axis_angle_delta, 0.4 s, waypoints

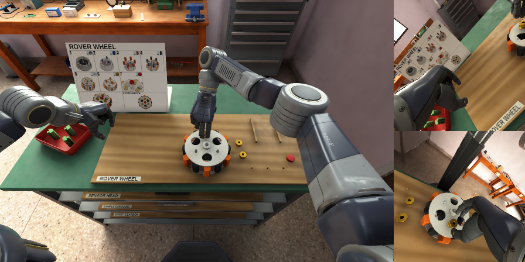R 518 -35 123, 0 0 -100, -97 25 0, 38, tips 15 20 124, 24 73 125, 6 73 125, -10 40 66, -21 39 60. L 474 296 174, 0 0 -100, -96 26 0, 23, tips 15 -20 125, 15 -73 126, 7 -44 74, -10 -40 66, -21 -39 60. Base. Head 0 52. Camera 109 2 637, 61 0 -79, 0 -100 0

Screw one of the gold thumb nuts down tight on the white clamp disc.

right position: 0.1 0.1 -0.5; rotation: 0.19 -0.84 -0.50 0.1; gripper: 3.3; thumb: 0.0 0.4 0.0; index: 0.0 -0.4 0.0; middle: 0.0 -0.4 0.0; ring: 0.0 0.0 0.0; little: 0.0 0.0 0.0
left position: 0.0 0.0 0.0; gripper: 2.3; thumb: 0.0 0.0 0.0; index: 0.0 0.0 0.0; middle: 0.0 0.1 0.0; ring: 0.0 0.0 0.0; little: 0.1 0.0 0.0
base: 0.0 0.0 0.0
head: 0.1 0.0
